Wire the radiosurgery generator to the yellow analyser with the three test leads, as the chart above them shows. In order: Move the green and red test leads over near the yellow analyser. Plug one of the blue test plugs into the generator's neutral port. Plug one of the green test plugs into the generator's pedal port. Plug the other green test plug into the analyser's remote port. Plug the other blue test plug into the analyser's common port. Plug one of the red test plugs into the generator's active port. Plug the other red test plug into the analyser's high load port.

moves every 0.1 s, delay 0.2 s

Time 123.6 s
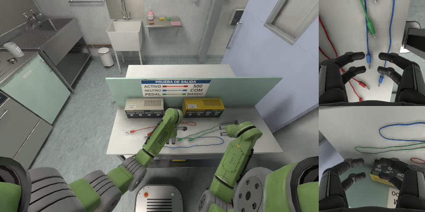C552 R606668331532582547405532509030t519477631i518523631m482523631r482477631e547646241 L518697332500600500493500400024t518519629i518480629m482481629r482519629e471645271 E500552

L499523502t500501500i500502500m500502500r500498500
L499514499t500504502i500496503m500495503r500506503
L498508497m500490507r500511507
Lt500497502i500502503m500496504r500502508
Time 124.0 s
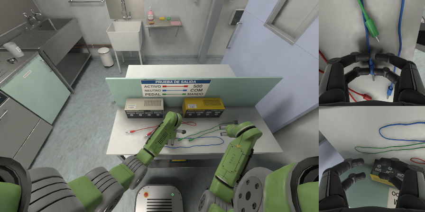C552 R606668331532582547405532509030t519477631i518523631m482523631r482477631e547646241 L518707334499600500485500401011t518515628i518488627m482489625r482510624e472645272 E500552

Lt500494501i500504501m500499501r500507507
Lt500493501r500502501
Lt500495500i500505500
hold
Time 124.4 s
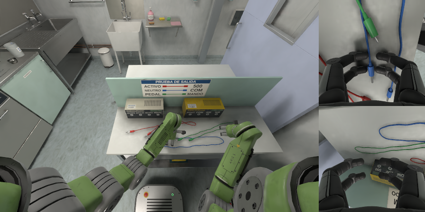C552 R606668331532582547405532509030t519477631i518523631m482523631r482477631e548646242 L518708334500600500485500401013t518514630i518485630m482483630r482517630e472645273 E500552

Lt500498501i500504501
Lt500498501i500504501
Lt500498501i500504501
Lt500498501i500504501
